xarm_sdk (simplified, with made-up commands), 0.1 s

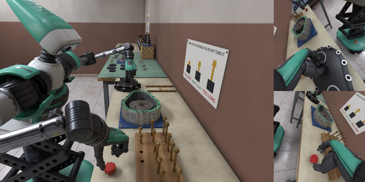R 422 -379 54, 0 -1 -100, 50 86 -1, 46, tips 15 16 125, 24 77 126, 6 77 125, -10 40 66, -21 39 60. L 466 357 61, -3 18 -98, -9 98 19, 12, tips 15 -33 124, 23 -60 126, 7 -60 125, -10 -40 66, -21 -39 59. Base. Camera 485 -762 429, 4 92 -38, 100 -4 1
right.set_servo_cartesian([421.6, -378.9, 53.6, -179.7, 0.1, 149.7])
right.set_gripper_position(406)
right.move_thumb(15.2, 16.2, 124.6)
right.move_index(23.7, 77.3, 125.7)
right.move_middle(6.1, 76.8, 125.5)
right.move_ring(-9.8, 40.2, 66.5)
right.move_little(-20.8, 39.0, 59.8)
left.set_servo_cartesian([466.5, 356.9, 61.0, 169.3, -0.7, -174.7])
left.set_gripper_position(105)
left.move_thumb(14.9, -33.3, 124.4)
left.move_index(23.3, -59.9, 125.9)
left.move_middle(6.5, -60.4, 125.4)
left.move_ring(-9.8, -40.5, 66.0)
left.move_little(-20.8, -39.2, 59.2)
base.move(0.0, 0.0, 0.0)

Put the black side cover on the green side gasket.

right.set_servo_cartesian([421.5, -379.1, 53.6, -179.7, 0.1, 149.7])
right.set_gripper_position(405)
right.move_thumb(15.2, 15.9, 124.5)
right.move_index(24.4, 77.5, 125.7)
right.move_middle(6.1, 77.3, 125.5)
right.move_ring(-9.9, 40.6, 66.5)
right.move_little(-20.5, 39.0, 59.8)
left.set_servo_cartesian([466.7, 356.9, 50.7, 169.3, -0.6, -174.7])
left.set_gripper_position(106)
left.move_thumb(14.7, -33.0, 124.4)
left.move_index(23.2, -59.8, 125.9)
left.move_middle(6.5, -60.6, 125.4)
left.move_ring(-9.9, -41.0, 66.0)
left.move_little(-20.6, -39.2, 59.2)
base.move(0.1, 0.1, 0.0)
